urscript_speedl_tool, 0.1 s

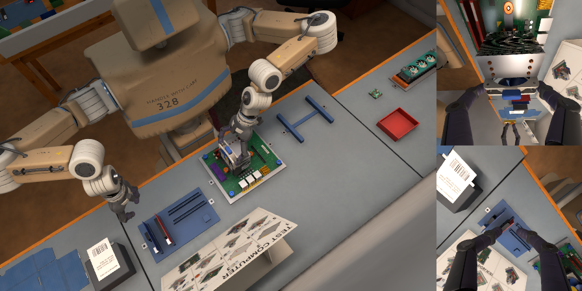R -343 875 255, 0 100 0, 20 0 98, 24, tips 0 -21 146, 0 20 147. L -39 885 448, -39 89 -25, 55 0 -84, 84, tips 0 54 146, 0 -47 146. Base. Camera 1866, -7 88 47, 100 8 0

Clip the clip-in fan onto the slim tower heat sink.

speedl(in_tool([0.000, 0.000, 0.000, 0.00, 0.00, 0.00]), a=5) # right
rq_move(206) # right
set_thumb([0.000, 0.000, 0.000]) # right
set_index([0.000, 0.000, 0.000]) # right
speedl(in_tool([0.020, 0.002, 0.040, 0.00, 0.00, 0.00]), a=5) # left
rq_move(114) # left
set_thumb([0.000, 0.000, 0.000]) # left
set_index([0.000, 0.000, 0.000]) # left
set_base([0.000, 0.000, 0.00])
